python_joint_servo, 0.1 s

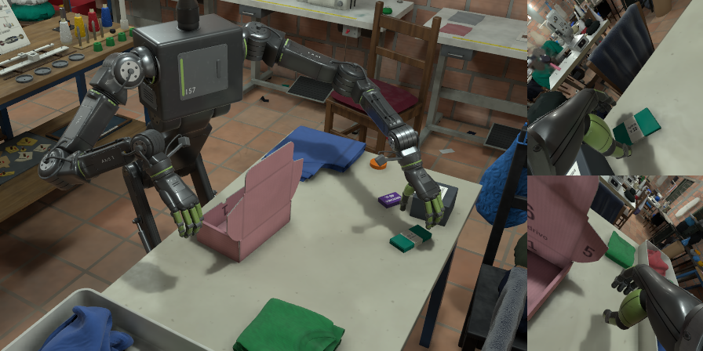R joints 18 49 -15 126 45 -84 24, 433 -255 168, 0 -1 -100, 97 25 -1, 45, tips 15 17 124, 21 77 125, 4 77 125, -13 77 122, -28 79 110. L joints 69 41 -79 55 66 -43 22, 667 348 91, 0 0 -100, -100 -2 0, 83, tips 15 2 124, 21 -96 126, 4 -95 125, -13 -97 122, -27 -93 108. Torso joints 437. Base. Camera 1477 -772 1059, -68 49 -54, 58 82 2
right.servo_j([0.313, 0.857, -0.264, 2.207, 0.778, -1.465, 0.412])
right.gripper.move(0.045)
right.move_thumb(0.015, 0.017, 0.124)
right.move_index(0.021, 0.077, 0.125)
right.move_middle(0.004, 0.077, 0.125)
right.move_ring(-0.013, 0.077, 0.122)
right.move_little(-0.028, 0.079, 0.110)
left.servo_j([1.206, 0.715, -1.382, 0.966, 1.150, -0.749, 0.378])
left.gripper.move(0.083)
left.move_thumb(0.015, 0.002, 0.124)
left.move_index(0.021, -0.096, 0.126)
left.move_middle(0.004, -0.095, 0.125)
left.move_ring(-0.013, -0.097, 0.122)
left.move_little(-0.027, -0.093, 0.108)
torso.move(0.437)
base.move(0.000, 0.000, 0.000)

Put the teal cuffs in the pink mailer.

right.move_index(0.021, 0.076, 0.125)
left.servo_j([1.198, 0.711, -1.383, 0.960, 1.143, -0.741, 0.386])
left.move_index(0.021, -0.095, 0.126)
left.move_middle(0.004, -0.096, 0.125)
left.move_little(-0.027, -0.097, 0.106)
